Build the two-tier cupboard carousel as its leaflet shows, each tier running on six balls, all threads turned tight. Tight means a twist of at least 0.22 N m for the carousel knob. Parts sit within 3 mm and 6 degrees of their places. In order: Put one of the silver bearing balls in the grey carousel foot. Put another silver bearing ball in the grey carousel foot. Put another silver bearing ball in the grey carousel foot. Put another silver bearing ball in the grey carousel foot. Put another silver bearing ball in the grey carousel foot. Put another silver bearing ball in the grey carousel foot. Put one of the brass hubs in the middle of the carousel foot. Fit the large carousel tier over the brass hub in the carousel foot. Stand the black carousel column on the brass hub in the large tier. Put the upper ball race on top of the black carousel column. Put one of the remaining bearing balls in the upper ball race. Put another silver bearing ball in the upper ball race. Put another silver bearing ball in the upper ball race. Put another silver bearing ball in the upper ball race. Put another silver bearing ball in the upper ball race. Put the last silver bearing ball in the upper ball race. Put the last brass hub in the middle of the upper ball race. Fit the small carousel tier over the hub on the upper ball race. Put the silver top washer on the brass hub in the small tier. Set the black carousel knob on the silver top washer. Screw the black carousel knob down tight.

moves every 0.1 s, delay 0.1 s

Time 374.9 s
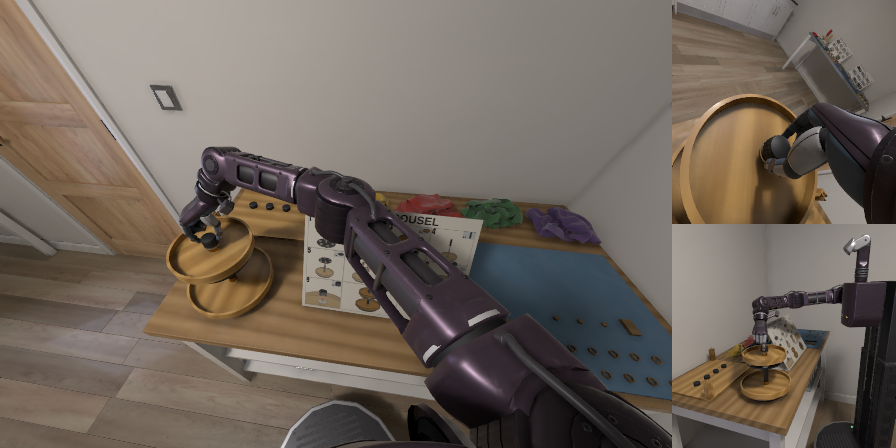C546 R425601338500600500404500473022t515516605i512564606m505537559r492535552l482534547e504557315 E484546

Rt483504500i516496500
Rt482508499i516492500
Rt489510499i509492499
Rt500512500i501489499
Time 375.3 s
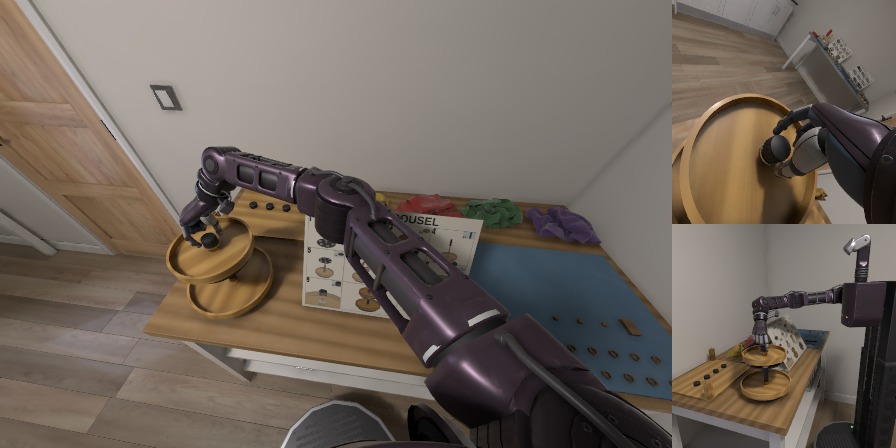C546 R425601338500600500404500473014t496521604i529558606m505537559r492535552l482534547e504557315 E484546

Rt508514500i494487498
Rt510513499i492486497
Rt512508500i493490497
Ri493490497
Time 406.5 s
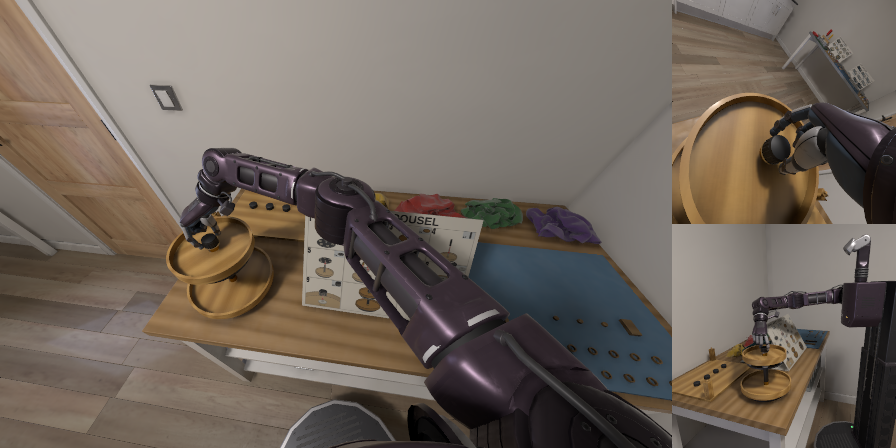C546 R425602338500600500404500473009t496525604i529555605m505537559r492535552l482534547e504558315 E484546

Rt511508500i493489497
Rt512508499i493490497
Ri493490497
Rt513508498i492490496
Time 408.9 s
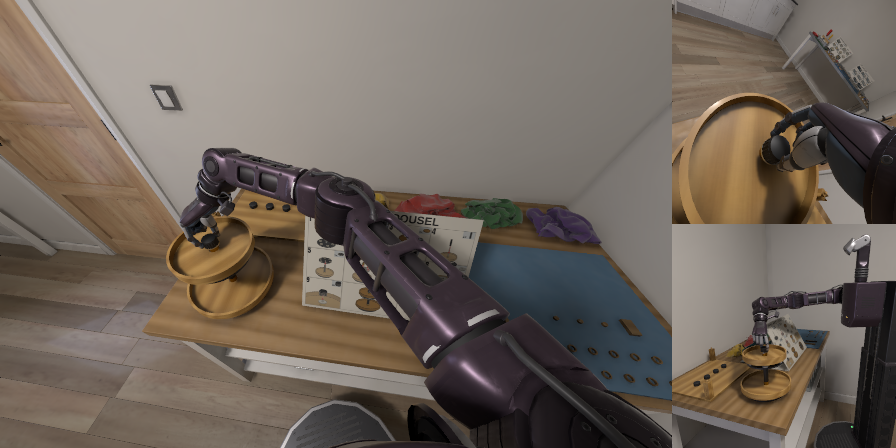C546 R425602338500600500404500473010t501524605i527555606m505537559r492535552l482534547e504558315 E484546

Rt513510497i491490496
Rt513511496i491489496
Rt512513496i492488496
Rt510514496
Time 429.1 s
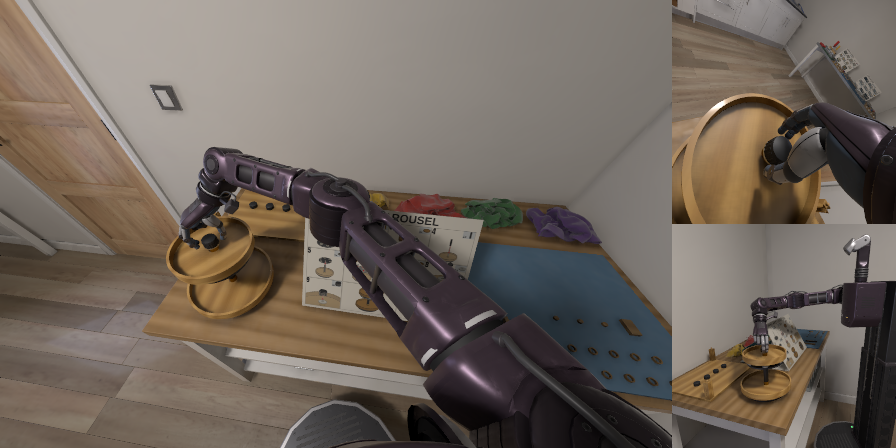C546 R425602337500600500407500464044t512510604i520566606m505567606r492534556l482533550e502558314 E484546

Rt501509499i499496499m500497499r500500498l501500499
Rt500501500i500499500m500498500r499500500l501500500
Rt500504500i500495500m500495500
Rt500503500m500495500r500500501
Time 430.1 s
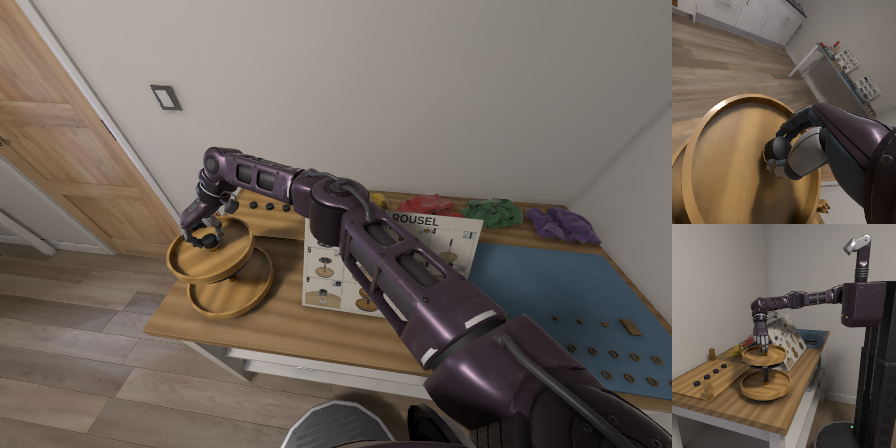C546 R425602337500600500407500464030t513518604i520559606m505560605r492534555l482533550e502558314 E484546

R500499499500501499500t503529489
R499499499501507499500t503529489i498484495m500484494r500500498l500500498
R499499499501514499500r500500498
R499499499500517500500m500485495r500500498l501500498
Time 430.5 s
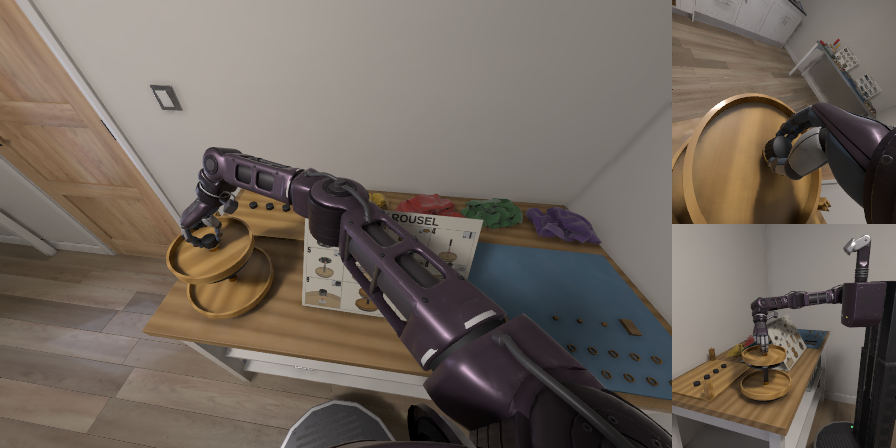C546 R425602337501600500406501467026t512520604i520558605m505559605r492534552l482533547e502557314 E484546

R500499499500518501500t505530489r500500498l501501498
R500499500500518501500e515491507
R499499500500517500500t509530489i497486496m499484494r500500498l500500498
R499499501500514500500
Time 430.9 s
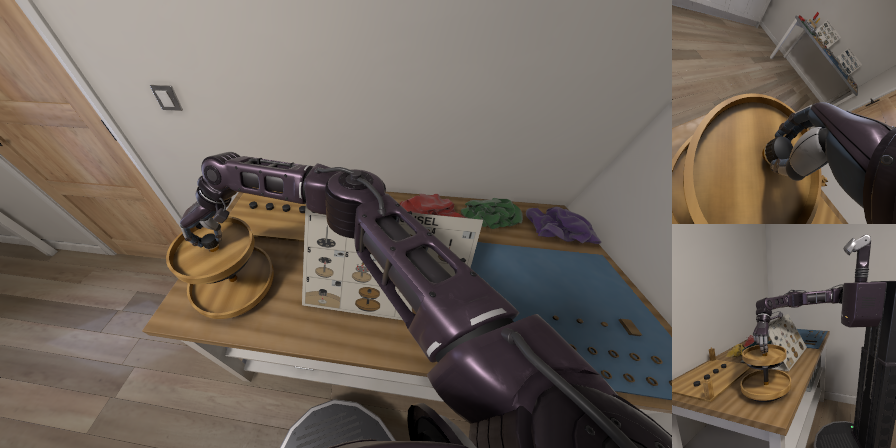C546 R425603337500600500400500493026t508520604i521557605m506560605r492534550l483534545e509555318 E484546

R500499501500510500500t511530489r499501498l500500498
R500499501500507500500
R500499502501506500500t513530488
R500499502501507500500
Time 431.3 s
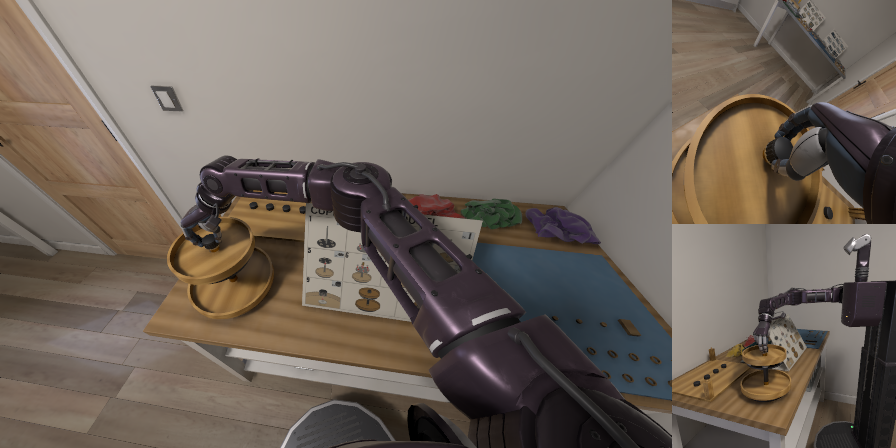C546 R425603337500600499400500504025t507520604i521556605m507560605r492534548l482534543e511554318 E484546

R500499501500507500500t514531488r500501499l500501500
R500499501500507500500
R500499501500507500500
R500499501501507500500t514531487m498483493r500501500
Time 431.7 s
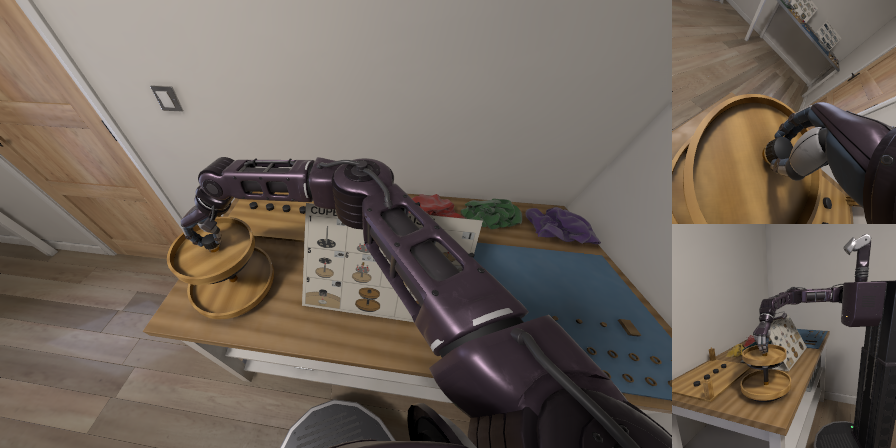C546 R424603337500600500401500512026t508520604i521556605m507560605r491535547l482535543e511552319 E484546

R500499501500507500500
R500499502500507499500e499492499
R500500499500498500500t514531487i497486495
hold
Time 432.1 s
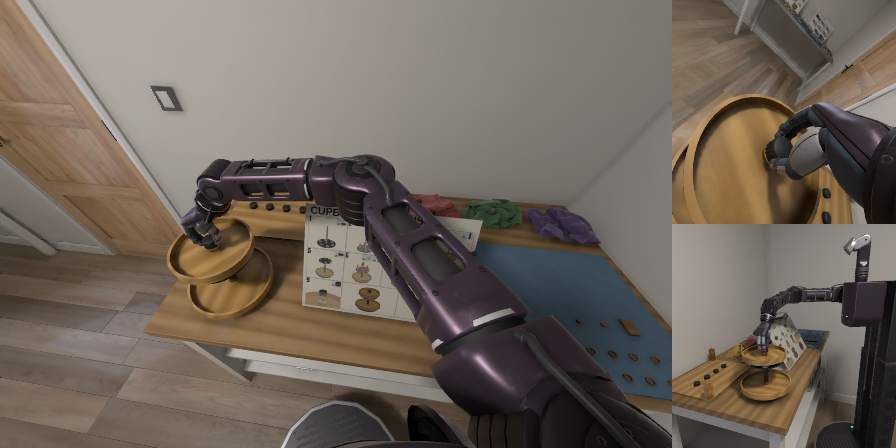C546 R424603337500600499402500520025t510520604i521556605m507560605r492536547l482535543e512551319 E484546

hold
hold
hold
Rt507517495i498492498m499490497
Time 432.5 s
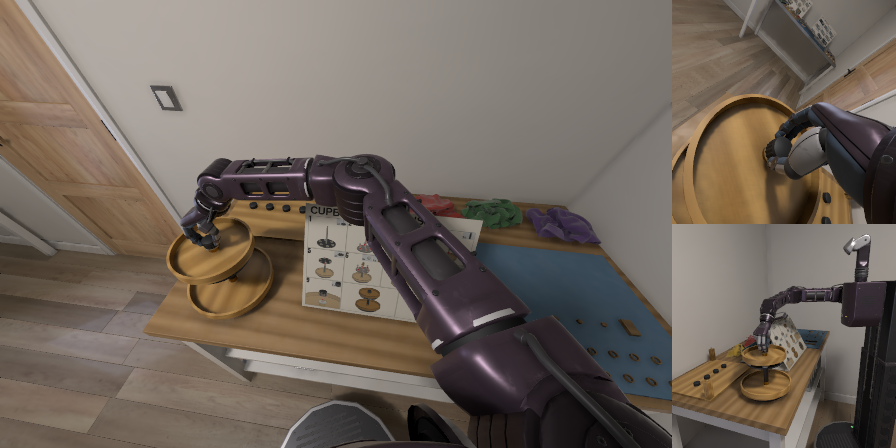C546 R424603337500600500401500515025t513520604i521556605m506560605r492536547l482535543e512551318 E484546

Rt501502500i500499500m500499500
Rt500498500i500502500m500502500
Rt500496500i500504500m500504500
Rt500491500i500509500m500509500r500500501l500500501
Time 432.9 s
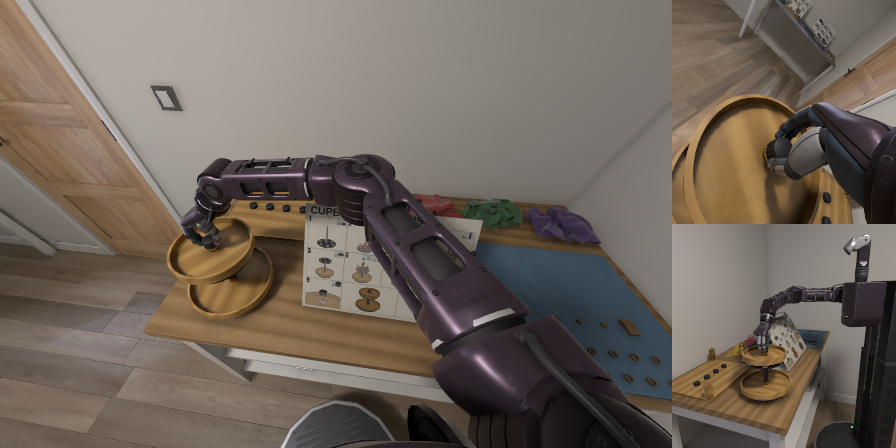C546 R424603337500600500401500516028t512519604i521558605m506561605r492536547l482535543e512551319 E484546

Rt501489500i500512500m499511500l500499503
Rt500493500i499508500m499505500r500498505
Rt500498500r500499503l500498505
Rm500498500r500498504l500500503
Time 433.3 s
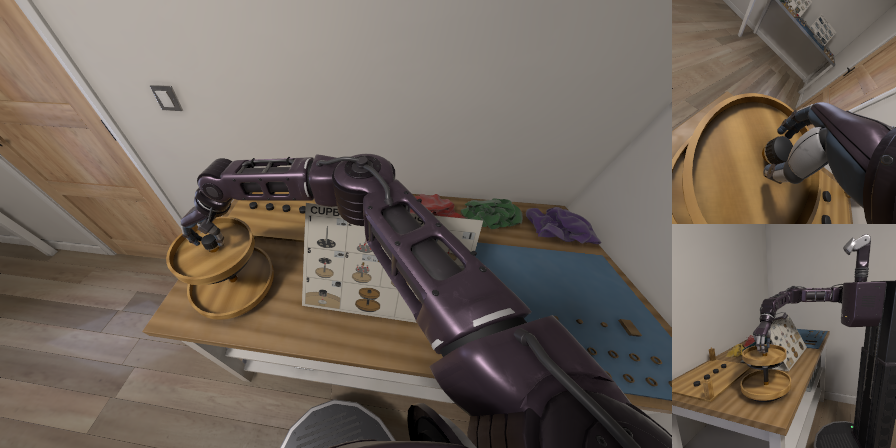C546 R424603337500600500401500516048t513509604i521569605m506571605r492535549l482534545e512551318 E484546

Rr500499503
R500496499l501500501
R499490499r500500502l500500501
R501481498
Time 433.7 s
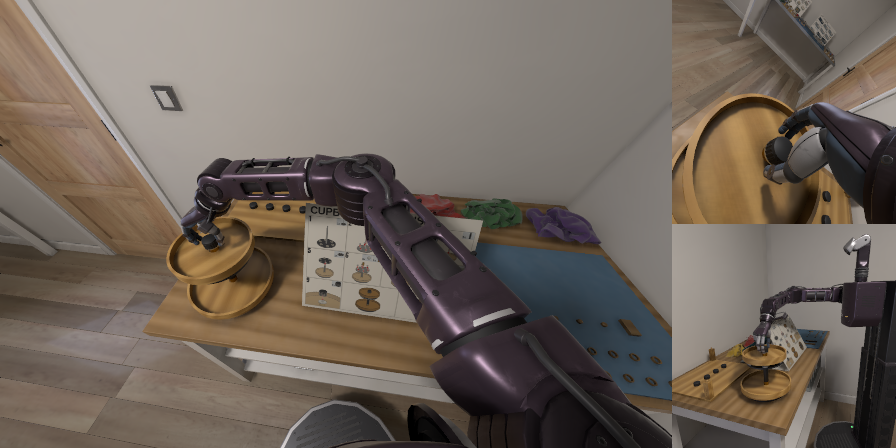C546 R424602337500600500401500516047t512510604i520569605m505569605r492533553l482534548e512551318 E484546

R504474498r500500501l500500501
R513470497r500500501
R527473494l501499501
R540476493
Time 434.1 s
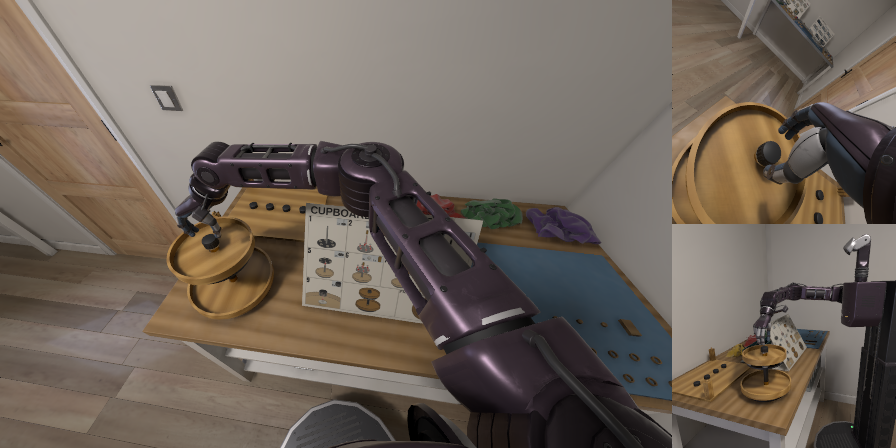C546 R427593336500600500401500516047t512510604i520569605m506569605r492533555l482534549e515546319 E484546

R549480492
R549483491
R542487492
R528491494e529491499
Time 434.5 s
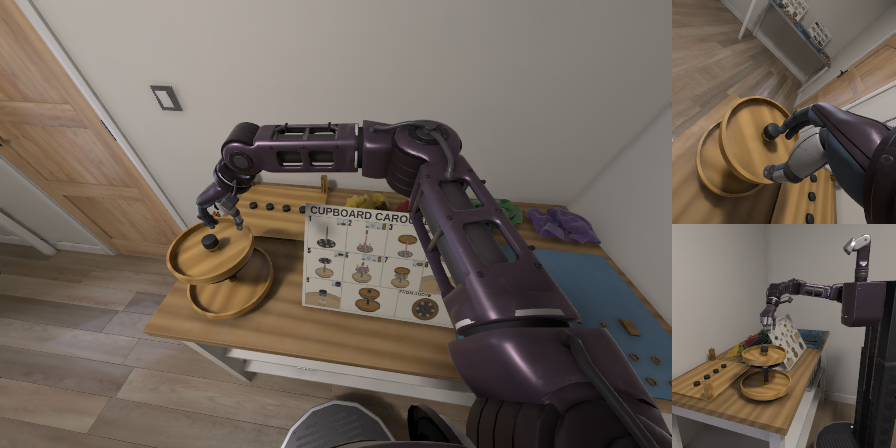C546 R444585334499600500401499516047t512510604i520569605m506569605r492533555l482533550e533540322 E484546

R513495496e514494499
hold
hold
hold
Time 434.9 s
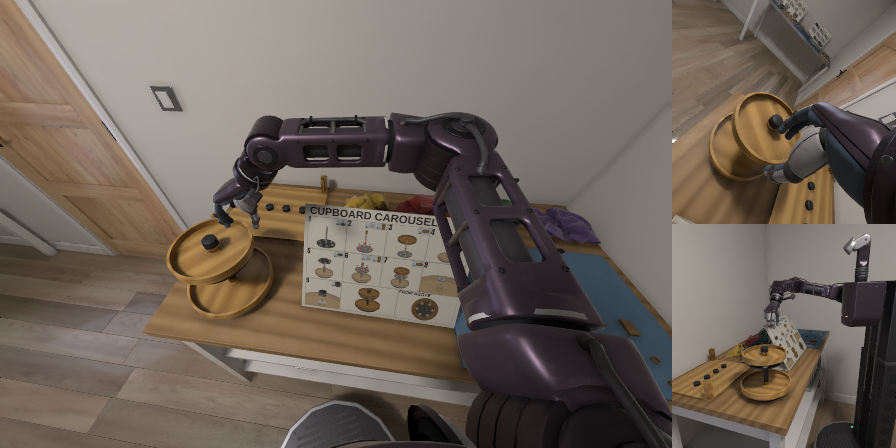C546 R451583333500600500401500516047t512510604i520569605m506569605r492533555l482533550e541538322 E484546

hold
hold
hold
hold
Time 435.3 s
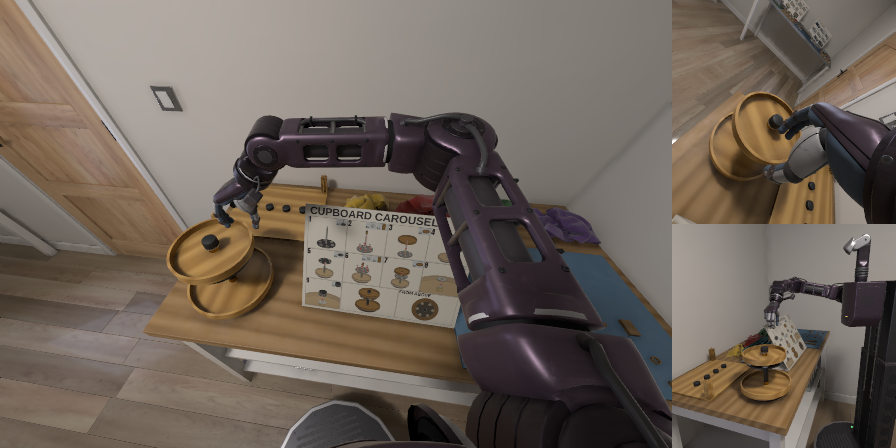C546 R452583333500600500401500516047t512510604i520569605m506569605r492533555l482533550e541538322 E484546

hold
hold
hold
hold
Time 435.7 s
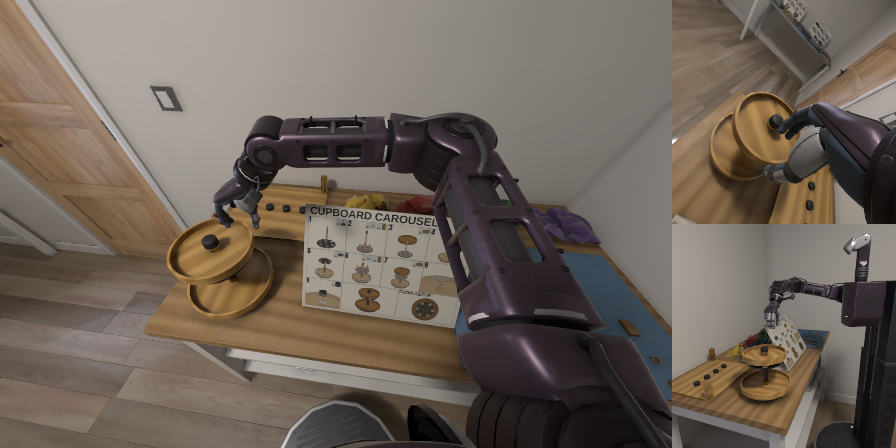C546 R452583333500600500401500516047t512510604i520569605m506569605r492533555l482533550e541538322 E484546

done
